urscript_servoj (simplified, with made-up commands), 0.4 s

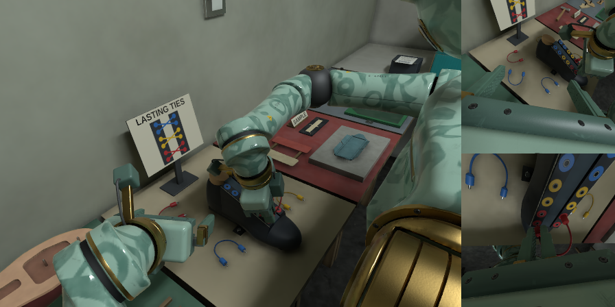R joints 99 -4 -90 96 -135 135 23, 370 35 88, -10 -30 -95, 46 -86 22, 10. L joints 14 61 12 136 -107 76 -39, 436 225 186, 44 -72 -53, -85 -52 0, 110. Torso joints 229. Base. Camera 127 432 549, 55 -63 -55, -77 -64 -3
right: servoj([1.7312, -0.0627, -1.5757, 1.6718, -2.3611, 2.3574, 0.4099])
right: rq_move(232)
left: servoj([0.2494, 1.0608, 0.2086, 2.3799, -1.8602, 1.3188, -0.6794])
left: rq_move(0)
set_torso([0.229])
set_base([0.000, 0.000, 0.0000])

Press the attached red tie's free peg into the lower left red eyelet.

right: servoj([1.7344, -0.0592, -1.5656, 1.6269, -2.3105, 2.3685, 0.3514])
right: rq_move(254)
set_base([0.000, 0.000, -0.0001])
